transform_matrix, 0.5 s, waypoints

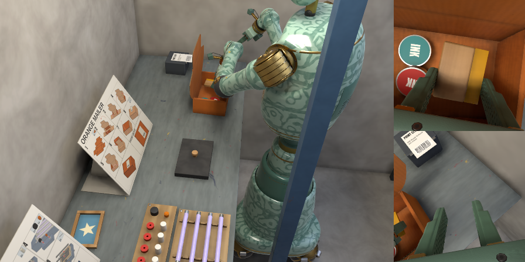R 453 -263 1027, 64 0 -77, -1 -100 0, 34. L 470 -62 881, 36 15 -92, 36 -93 -1, 57. Base. Camera -393 1260 1968, 44 -60 -67, -80 -60 1
right matrix: 0.766 -0.010 0.643 0.453 -0.010 -1.000 -0.003 -0.263 0.643 -0.004 -0.766 1.027; gripper: 0.034
left matrix: 0.862 0.359 0.357 0.470 0.328 -0.933 0.145 -0.062 0.385 -0.008 -0.923 0.881; gripper: 0.057
base: 0.000 0.000 0.000

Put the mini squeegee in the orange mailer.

right matrix: 0.766 -0.010 0.643 0.453 -0.011 -1.000 -0.002 -0.263 0.643 -0.005 -0.766 1.027
left matrix: 0.904 0.212 0.371 0.476 0.193 -0.977 0.089 -0.061 0.381 -0.009 -0.924 0.819; gripper: 0.047
